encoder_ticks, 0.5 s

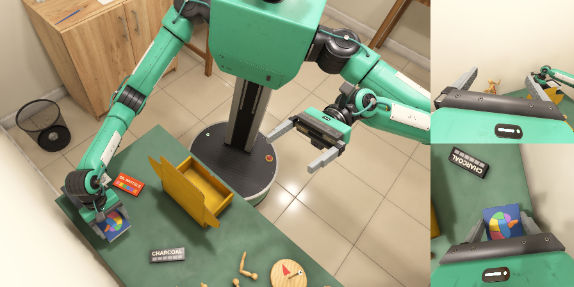R joints 46 19 -26 65 -130 87 -50, 754 -215 64, 17 37 -91, 91 -41 1, 80. L joints 74 70 -54 138 40 -43 -142, 549 196 516, 85 -51 -7, -51 -79 -34, 110. Torso joints 683. Base. Camera 918 133 1034, -52 -15 -84, -38 92 7
2572,2262,1755,2788,574,3037,1477,80,2895,2847,1433,3620,2501,1562,434,110,683,0,0,2048

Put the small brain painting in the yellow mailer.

2590,2238,1772,2979,521,3156,1730,77,2894,2847,1433,3620,2499,1562,435,110,684,0,0,2048
